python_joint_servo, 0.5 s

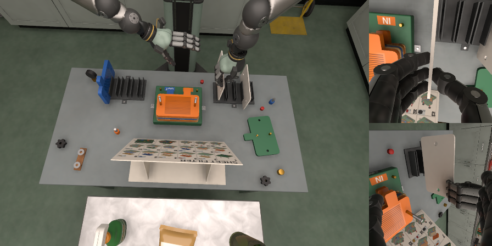R joints 76 48 -93 120 -36 5 66, 435 22 259, -1 78 -63, -1 63 78, 126, tips 0 -76 145, 23 74 147, 0 74 147, -23 74 147. L joints 96 42 -107 106 -71 3 64, 509 190 205, 1 -9 -100, -1 100 -9, 0, tips 0 8 145, 23 -7 146, 0 -7 147, -23 -7 146. Torso joints 867. Base. Camera 987 32 906, -37 1 -93, -4 100 3
right.servo_j([1.324, 0.842, -1.616, 2.097, -0.628, 0.088, 1.147])
right.gripper.move(0.126)
right.move_thumb(0.000, -0.076, 0.145)
right.move_index(0.023, 0.074, 0.147)
right.move_middle(0.000, 0.074, 0.147)
right.move_ring(-0.023, 0.074, 0.147)
left.servo_j([1.677, 0.731, -1.870, 1.846, -1.247, 0.046, 1.115])
left.gripper.move(0.000)
left.move_thumb(0.000, 0.008, 0.145)
left.move_index(0.023, -0.007, 0.146)
left.move_middle(0.000, -0.007, 0.147)
left.move_ring(-0.023, -0.007, 0.146)
torso.move(0.867)
base.move(0.000, 0.000, 0.000)

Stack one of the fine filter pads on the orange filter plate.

right.move_thumb(0.000, -0.075, 0.145)
right.move_index(0.023, 0.073, 0.147)
right.move_middle(0.000, 0.073, 0.147)
right.move_ring(-0.023, 0.073, 0.147)
left.servo_j([1.596, 0.903, -1.748, 1.888, -1.034, 0.207, 1.021])
left.move_thumb(0.000, -0.024, 0.123)
left.move_index(0.023, 0.009, 0.138)
left.move_middle(0.000, 0.012, 0.138)
left.move_ring(-0.023, 0.009, 0.138)
